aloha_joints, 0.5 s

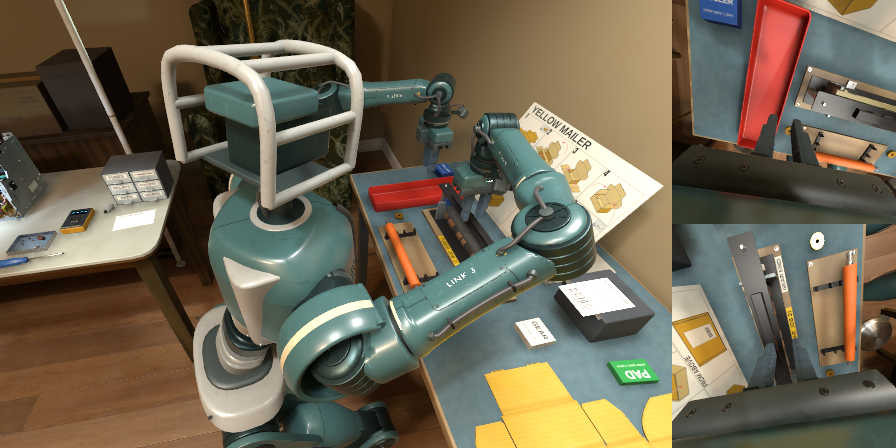R joints 117 8 -102 77 -62 89 -12, 464 13 151, -1 0 -100, -98 20 1, 24. L joints 109 44 -94 87 -76 101 -146, 499 242 146, 0 -1 -100, -16 -99 1, 20. Torso joints 242. Base. Camera -46 -460 679, 26 71 -66, 93 -37 -3
[1.908, 0.775, -1.633, 1.517, -1.329, 1.754, -2.540, 0.19, 2.046, 0.141, -1.780, 1.345, -1.075, 1.560, -0.218, 0.22, 0.242, 0.000, 0.000, 0.000]

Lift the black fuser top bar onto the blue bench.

[1.907, 0.769, -1.629, 1.505, -1.336, 1.758, -2.596, 0.19, 2.015, 0.047, -1.782, 1.179, -1.090, 1.579, -0.282, 0.22, 0.242, 0.000, 0.000, 0.000]
